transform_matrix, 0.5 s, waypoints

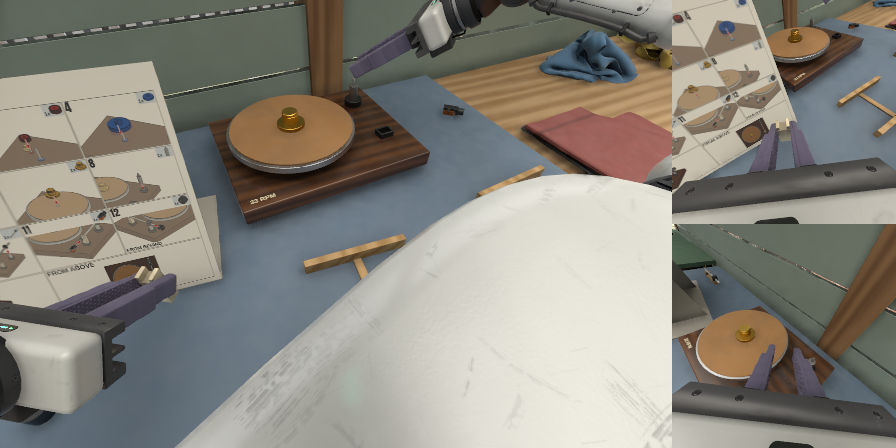R 514 -511 171, 75 31 -58, 38 -92 0, 34. L 406 -28 94, 45 -61 -65, -80 -60 0, 21. Base. Head -45 50. Camera 125 -54 422, 45 -45 -77, -71 -71 0
right matrix: 0.540 0.383 0.750 0.514 0.221 -0.924 0.312 -0.511 0.812 -0.002 -0.583 0.171; gripper: 0.034
left matrix: 0.390 -0.802 0.452 0.406 -0.522 -0.597 -0.609 -0.028 0.759 0.002 -0.651 0.094; gripper: 0.021
base: 0.000 0.000 0.000
head: -0.784 0.873

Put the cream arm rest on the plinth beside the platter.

right matrix: 0.540 0.383 0.750 0.514 0.221 -0.924 0.313 -0.511 0.812 -0.003 -0.583 0.171
left matrix: 0.475 -0.687 0.550 0.410 -0.451 -0.726 -0.519 -0.084 0.756 -0.002 -0.655 0.199; gripper: 0.000
base: 0.000 0.000 -0.001
